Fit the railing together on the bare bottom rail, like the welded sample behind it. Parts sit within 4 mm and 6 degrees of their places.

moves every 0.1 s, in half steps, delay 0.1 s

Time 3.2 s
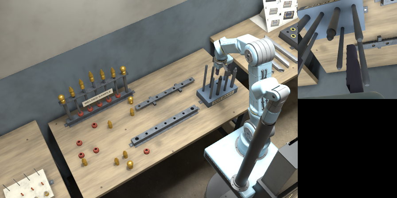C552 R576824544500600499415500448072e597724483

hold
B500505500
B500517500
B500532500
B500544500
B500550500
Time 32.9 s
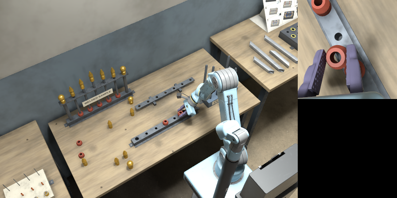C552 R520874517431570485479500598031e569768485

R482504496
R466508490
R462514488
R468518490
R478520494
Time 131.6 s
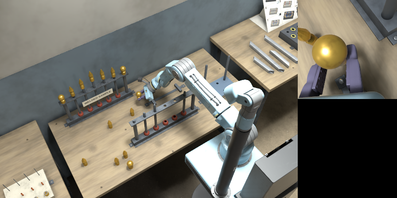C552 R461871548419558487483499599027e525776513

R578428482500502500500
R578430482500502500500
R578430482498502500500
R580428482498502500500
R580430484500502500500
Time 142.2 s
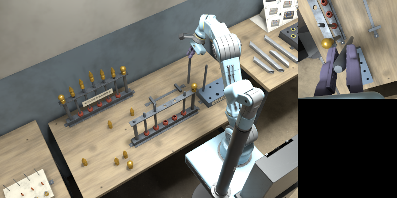C552 R531788546456588483465500594013e562714480

R446470426500496500500
R448472424
R450474422500498500500
R452476426
R464480444498498500500
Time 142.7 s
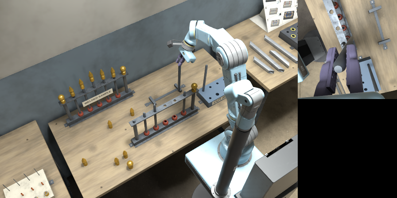C552 R516781525456588483463500593013e564707463

R476486462
R488494482500498500500
R496496494
hold
hold
hold
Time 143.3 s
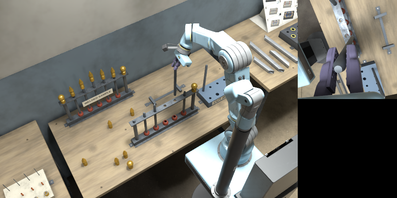C552 R512779518457588482462501592013e565705457

R500504482
R498510466
R498514468
R500516482
R502514494
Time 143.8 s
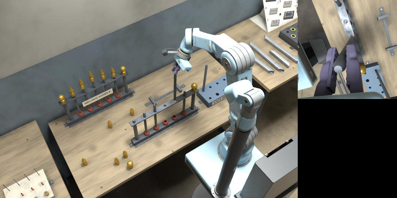C552 R511781512457588482462500592013e567704455

R500512498
R500510500
R500512500
R502514500
R502516500
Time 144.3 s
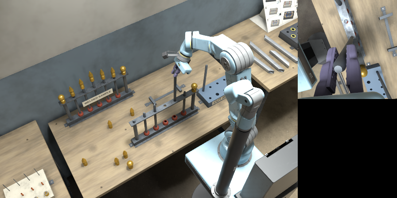C552 R511785511457588482462501592013e566704455

R500516500
R500514500
R500508500
hold
hold
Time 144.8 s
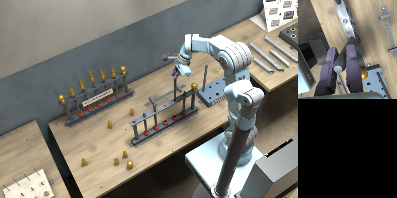C552 R511789512457588482462500592013e565705457

R502522500
R502546502498498500500
R500558502
R500558500
R502558498
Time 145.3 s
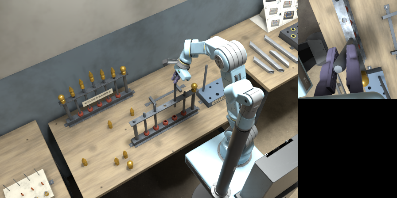C552 R511799512457588481461501592013e562706460

R502560500
R500560500
R500558498
R502550498
R502542500
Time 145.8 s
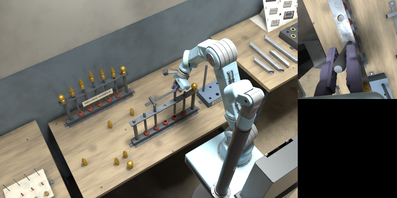C552 R512816511457588481461501592013e555711469

R502528498
R500518498
R500512500
R500512500
R502512500
